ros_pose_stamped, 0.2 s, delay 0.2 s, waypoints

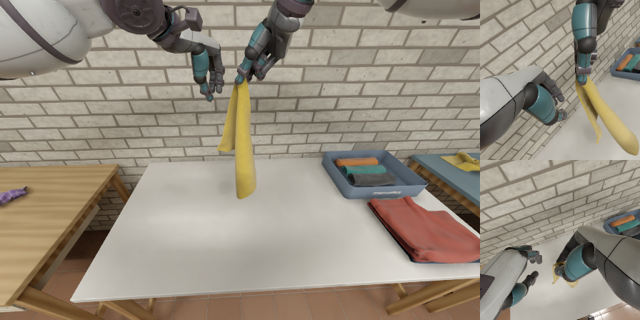R 645 -8 1400, 0 64 -77, 82 -44 -37, 0, tips 21 48 152, 24 70 154, 9 55 81. L 669 76 1364, 24 -10 -97, -89 37 -26, 20, tips 21 -37 154, 30 -78 155, 6 -78 155. Base. Head 0 38. Camera 173 0 1504, 79 0 -61, 0 -100 0
right_pose: {position: {x: 0.6448, y: -0.0078, z: 1.3995}, orientation: {x: -0.834, y: -0.434, z: -0.155, w: 0.303}}
right_gripper: {position: 0.0000}
right_thumb: {thumb_x: 0.0211, thumb_y: 0.0480, thumb_z: 0.1524}
right_index: {index_x: 0.0245, index_y: 0.0704, index_z: 0.1543}
right_middle: {middle_x: 0.0086, middle_y: 0.0551, middle_z: 0.0810}
left_pose: {position: {x: 0.6690, y: 0.0757, z: 1.3637}, orientation: {x: -0.551, y: 0.824, z: -0.110, w: 0.071}}
left_gripper: {position: 0.0205}
left_thumb: {thumb_x: 0.0213, thumb_y: -0.0374, thumb_z: 0.1537}
left_index: {index_x: 0.0297, index_y: -0.0782, index_z: 0.1546}
left_middle: {middle_x: 0.0060, middle_y: -0.0783, middle_z: 0.1550}
base: {forward: 0.0000, left: 0.0000, turn_left: 0.000}
head: {pan: -0.001, tilt: 0.663}

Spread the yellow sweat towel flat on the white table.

right_pose: {position: {x: 0.6452, y: -0.0078, z: 1.4001}, orientation: {x: -0.833, y: -0.432, z: -0.158, w: 0.307}}
right_thumb: {thumb_x: 0.0224, thumb_y: 0.0515, thumb_z: 0.1515}
right_index: {index_x: 0.0251, index_y: 0.0662, index_z: 0.1530}
right_middle: {middle_x: 0.0086, middle_y: 0.0551, middle_z: 0.0809}
left_pose: {position: {x: 0.6690, y: 0.0907, z: 1.3787}, orientation: {x: -0.552, y: 0.824, z: -0.110, w: 0.071}}
left_gripper: {position: 0.0234}
left_thumb: {thumb_x: 0.0213, thumb_y: -0.0360, thumb_z: 0.1536}
left_index: {index_x: 0.0297, index_y: -0.0800, index_z: 0.1546}
left_middle: {middle_x: 0.0060, middle_y: -0.0810, middle_z: 0.1550}
base: {forward: 0.0000, left: 0.0003, turn_left: 0.000}
